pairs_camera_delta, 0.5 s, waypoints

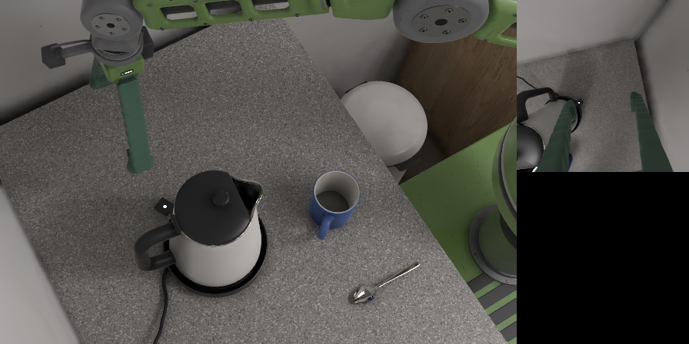R -218 -81 1220, -14 40 90, -43 -85 31, 140. Camera 1299, 4 -36 -93

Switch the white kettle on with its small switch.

done
